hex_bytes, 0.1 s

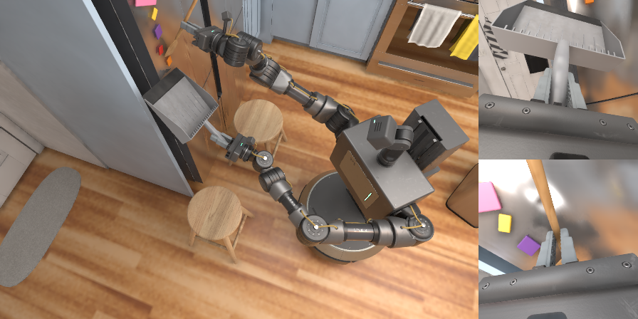R -219 861 881, -81 0 58, 49 53 69, 10. L -148 1166 623, -87 -21 45, 34 42 84, 22. Camera 2205, -4 91 41, 100 5 0

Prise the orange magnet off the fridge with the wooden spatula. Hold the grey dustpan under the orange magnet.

7AC80B800800800800FFF800800800800800800FF4
